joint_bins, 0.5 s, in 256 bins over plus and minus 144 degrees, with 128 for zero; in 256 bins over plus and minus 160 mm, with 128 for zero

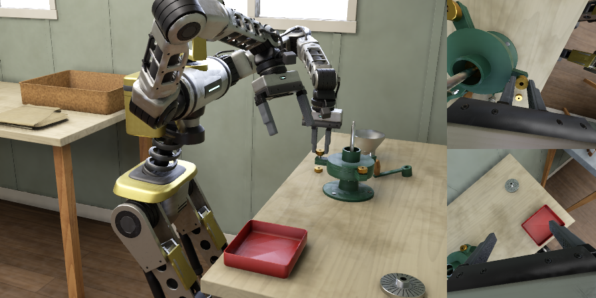R joints 149 32 -117 128 106 -82 -68, 366 -152 1092, 44 -25 -86, -50 -87 0, 110. L joints 116 51 -120 121 100 -75 157, 373 202 924, 0 0 -100, -100 -5 0, 25. Torso joints 374. Base. Camera 637 -1287 1425, -34 88 -32, 93 36 0

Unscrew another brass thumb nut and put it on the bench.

128 128 128 128 128 128 128 255 129 125 132 129 132 125 106 31 129 128 128 128
